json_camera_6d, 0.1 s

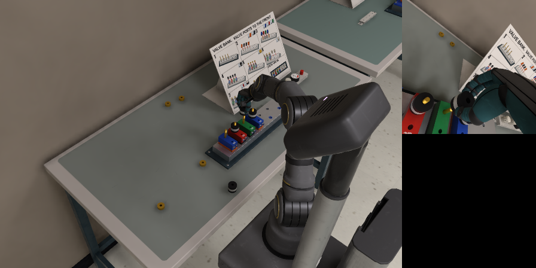R 164 -96 1523, 0 70 72, -39 -66 64, 23, tips 13 22 104, 20 57 105, 5 58 105. Base. Camera 1173, 0 -70 -71
{"arm": {"position": [0.164, -0.096, 1.523], "rotation": [-0.923, 0.275, -0.271, -0.386, -0.660, 0.644], "gripper": 0.023, "thumb": [0.013, 0.022, 0.104], "index": [0.020, 0.057, 0.105], "middle": [0.005, 0.058, 0.105]}, "base": [0.000, 0.000, 0.000]}

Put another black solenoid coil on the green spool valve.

{"arm": {"position": [0.165, -0.097, 1.523], "rotation": [-0.921, 0.278, -0.274, -0.390, -0.659, 0.643], "gripper": 0.008, "thumb": [0.014, 0.045, 0.096], "index": [0.018, 0.046, 0.102], "middle": [0.005, 0.046, 0.100]}, "base": [0.000, 0.000, 0.000]}
